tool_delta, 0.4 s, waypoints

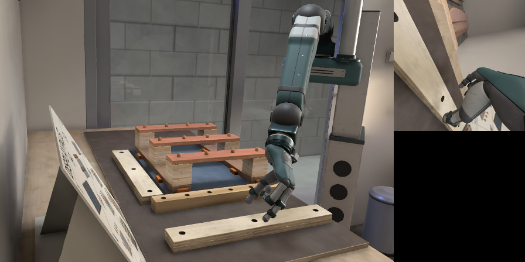R 152 341 729, -58 79 -17, 29 0 -96, 47, tips 16 4 124, 15 89 125, 7 44 74. Base. Camera 414, 1 24 97, 100 -5 0

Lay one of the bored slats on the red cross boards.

R523491526500500501500t500500500m500500500
